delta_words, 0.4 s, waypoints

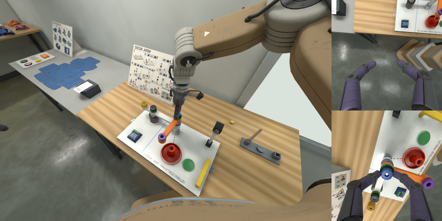R 57 433 362, 0 100 0, -29 0 -96, 25, tips 0 -21 146, 0 21 147. L -422 241 175, 14 95 27, 89 0 -45, 50, tips 0 34 146, 0 -33 147. Base. Head -13 49. Camera 1430, 0 75 66, 100 0 0

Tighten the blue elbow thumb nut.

R right 0 tipaway 0 close 19t500525489i500463481 L right 0 close 1t500501500i500500500 B500500500
